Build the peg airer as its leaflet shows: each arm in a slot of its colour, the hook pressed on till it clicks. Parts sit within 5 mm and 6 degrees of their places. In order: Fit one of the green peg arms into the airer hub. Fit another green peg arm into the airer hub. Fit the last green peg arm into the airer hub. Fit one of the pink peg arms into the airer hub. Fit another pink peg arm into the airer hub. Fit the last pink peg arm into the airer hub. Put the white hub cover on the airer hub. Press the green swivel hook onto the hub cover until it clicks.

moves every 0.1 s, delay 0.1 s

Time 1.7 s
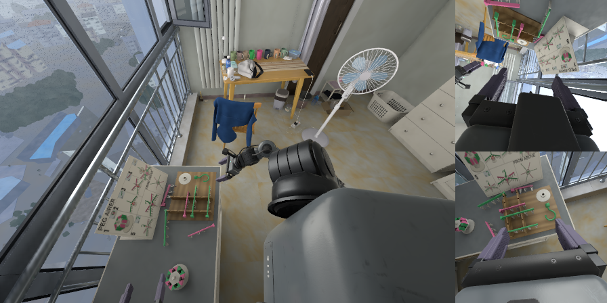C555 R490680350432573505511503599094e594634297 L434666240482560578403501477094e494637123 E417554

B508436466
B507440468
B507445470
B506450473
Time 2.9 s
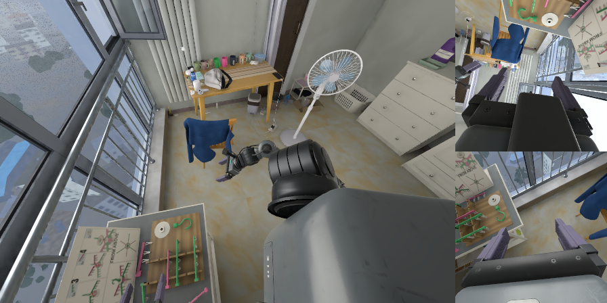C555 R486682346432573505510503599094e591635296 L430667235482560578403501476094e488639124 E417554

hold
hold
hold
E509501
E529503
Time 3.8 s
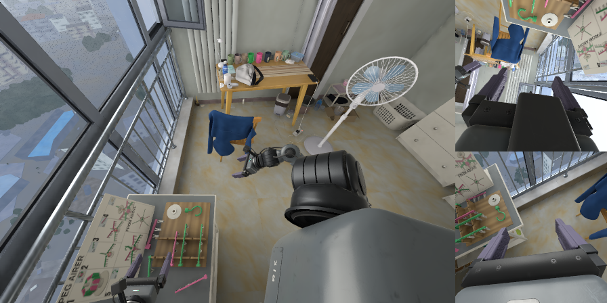C556 R513682348435573519532503595094e605635277 L435667252499560580400501498094e468639131 E432556

E651518
E661519
E665520
E662520
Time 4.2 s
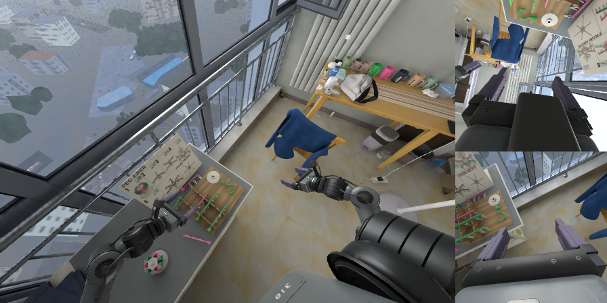C560 R576680319457573553580503560094e611633209 L457665285545560567417501555094e415637166 E470561

E652519
E635516
E612513
E585510
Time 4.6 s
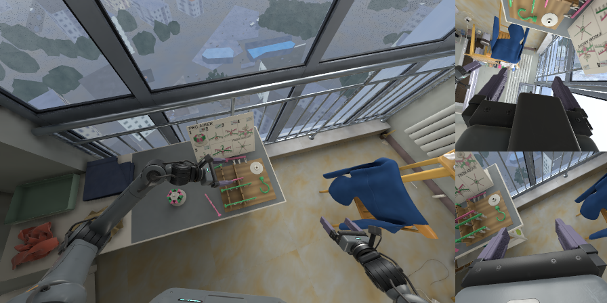C565 R612678251501573568600503496094e570631143 L499663300577560523470501596094e391635235 E504565

E554507
hold
hold
hold
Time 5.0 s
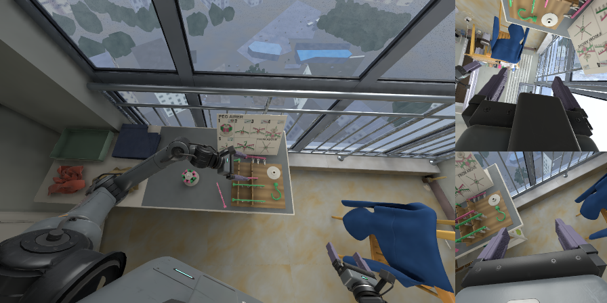C567 R613674217521573565594503467094e541627126 L519659297580560499500501600094e397630267 E522567

hold
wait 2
L500501501500500500460
L498508506500499502460
L496517512500498505460
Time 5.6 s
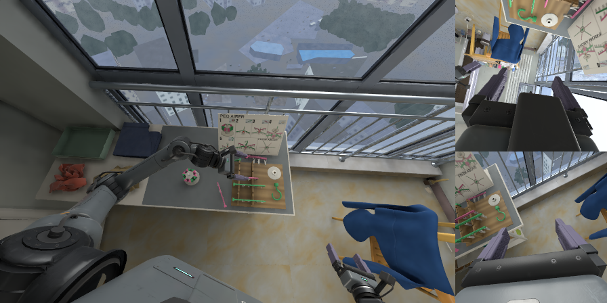C567 R613674216521573564594503466094e539627126 L520659297580560499501501600094e397630268 E522567

L493527519500498507500
L491536525500497509500
L490542528500496511460
L489545530500496512463
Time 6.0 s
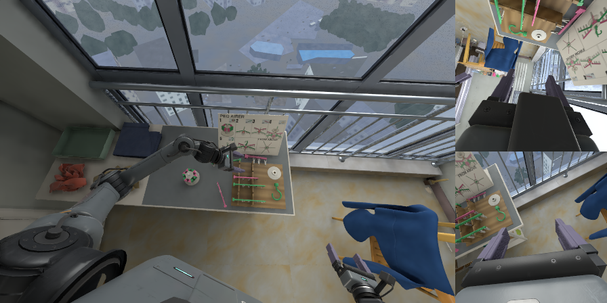C567 R613674216521573564594503466094e539627126 L517673307572569501497501600058e400630270 E522567

L489547530500496511500e518502508
L489547529500496511500e520502508
L489548528500496511500e522501510
L490547528500497510500e524500511
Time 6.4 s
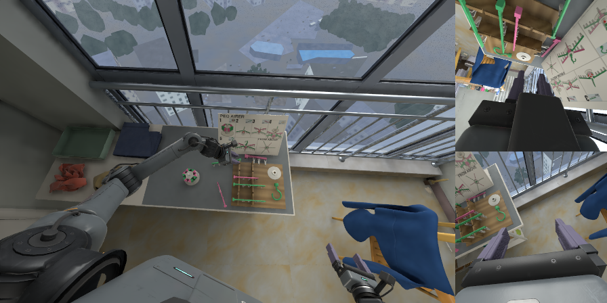C567 R613674216521573564594503465094e539627126 L512694320560580505491501600028e407630275 E522567

L491547524500497509500e526500510
L492546521500497508500e527500508
L494542515500498506500
L496536509500498504500
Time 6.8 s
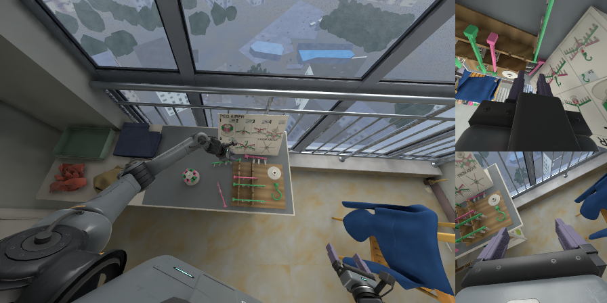C567 R613674216521573564594503465094e539627126 L508712329550587506487500599028e419630279 E522567

L498527503e515497507
L499519501e509495508
L499509501
hold
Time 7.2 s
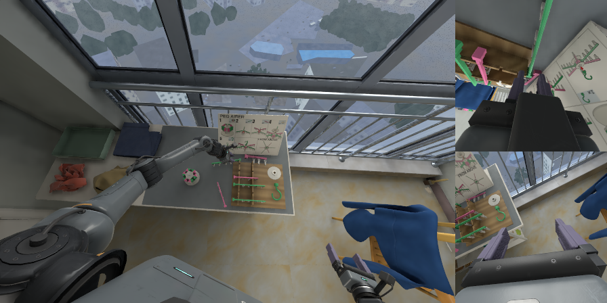C567 R613674216521573564594503465094e539627126 L507726332546588507486500599028e426629282 E522567

L500500499500500501500
hold
hold
L500507500
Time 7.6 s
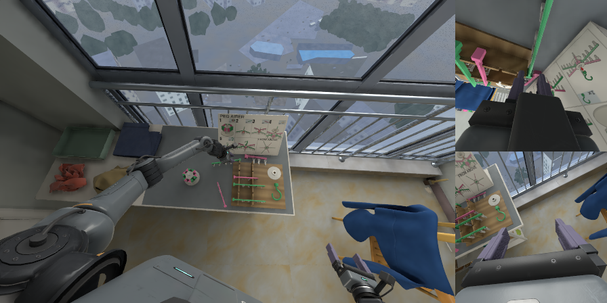C567 R613674216521573564594503466094e539627126 L507725332546589507486500599028e426629282 E522567

L499513499e507497505
L500517499e510496506
L500518500e514497504
L500516499
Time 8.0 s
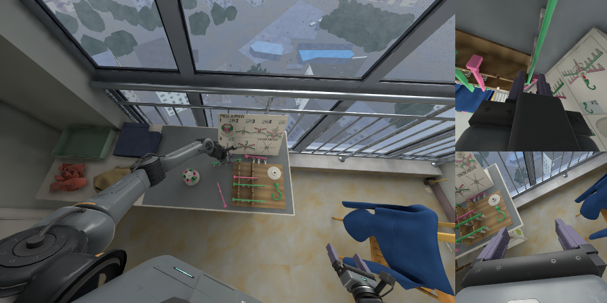C567 R613674216521573564594503466094e539627126 L507731331546589507486500599028e429628283 E522567

L500511500
hold
hold
hold
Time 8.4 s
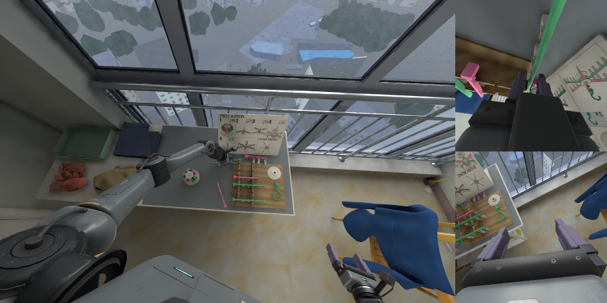C567 R613674216521573564594503466094e539627126 L507735331546589507486500599028e434628283 E522567

hold
L500501500500500500472
hold
hold
hold
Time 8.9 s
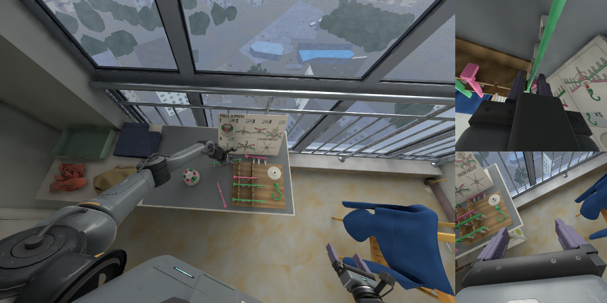C567 R613674216521573564594503466094e539627126 L507736331546589507486500599028e434628283 E522567

hold
hold
hold
hold
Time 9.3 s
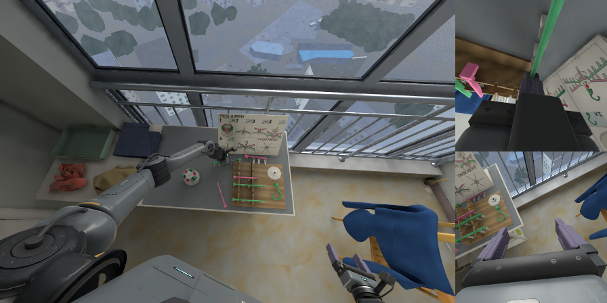C567 R613674216521573564594503466094e539627126 L507736331546589507486500599005e434628283 E522567

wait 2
L500492500
L500482500
L499472500
L499464500
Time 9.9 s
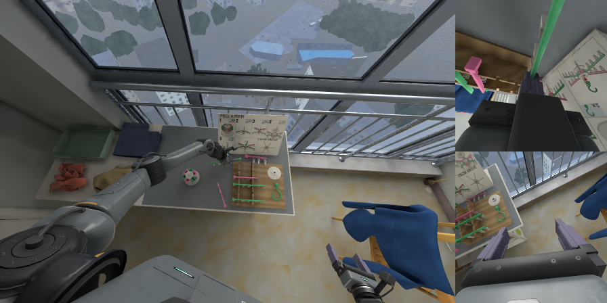C567 R613674216521573564594503466094e539627126 L507732331546589507486500599005e430627284 E522567

L499459500
L498458499
L490463496
L481470493499499500500
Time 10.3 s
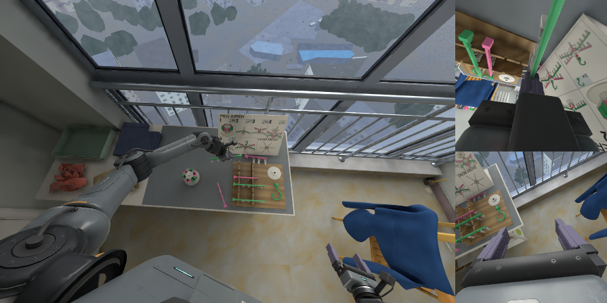C567 R613674216521573564594503466094e539627126 L506712331546589507486499599005e418624286 E522567

L469481489499498500500
L461489486500498500500e457495486
L455495483500498499500
L452497482500497499500
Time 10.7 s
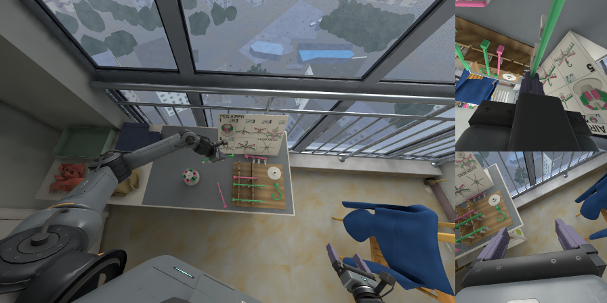C567 R613674216521573565594503466094e539627126 L492704325545589508483499598005e401621283 E522567

L451498483500497500500
L452499483499497500500
L453499483499497500500
L452500483500498500500
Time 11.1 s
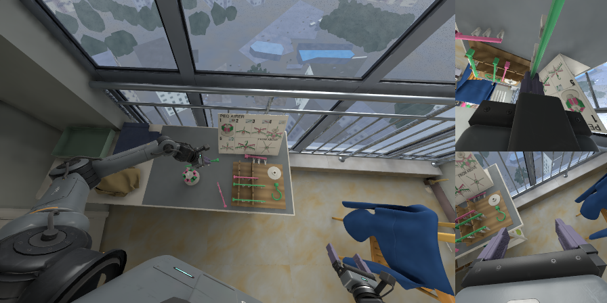C567 R613673216521573564594503466094e540627126 L470703318545589510478500598005e382614275 E522567

L451501483500498500500
L451501483500497500500
L452502482500497500500
L452503482500497500500
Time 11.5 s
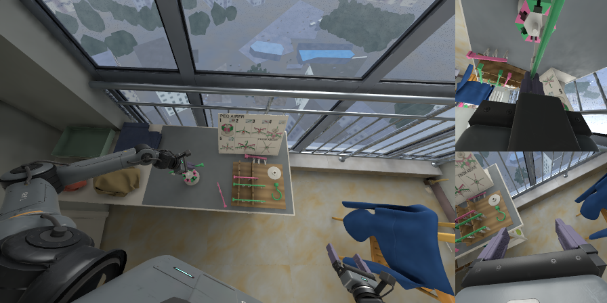C567 R613673216521573564594503466094e540627126 L448704310545589512474500597005e367602268 E522567

L452504483500497500500
L454505484500498500500
L461510486500498500500
L469517489500498500500
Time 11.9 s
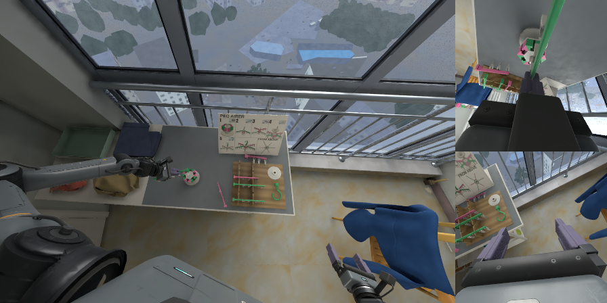C567 R613673216521573564594503466094e540627126 L428706303544589514470500596005e358588263 E522567

L481524493
L490529496500499500500
L497528498
L499524499
